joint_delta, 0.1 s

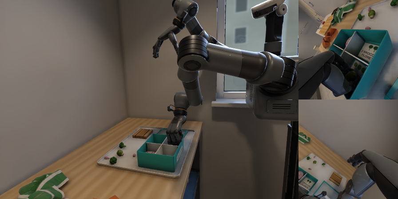R joints 115 42 -58 79 -99 102 -120, 504 51 477, 0 0 -100, 100 0 0, 96, tips 17 -13 122, 29 106 123, 6 107 125, -18 107 121. L joints 102 50 -113 125 86 -87 157, 445 144 52, -20 -2 -98, -34 -93 9, 10, tips 17 -28 123, 25 -63 124, 6 -45 63, -14 -43 57. Torso joints 670. Base. Camera 271 928 427, 35 -92 -19, -94 -35 -6

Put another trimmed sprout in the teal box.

L501501501501501499499497t500499500i500500500m500500500r500501500 B500500500
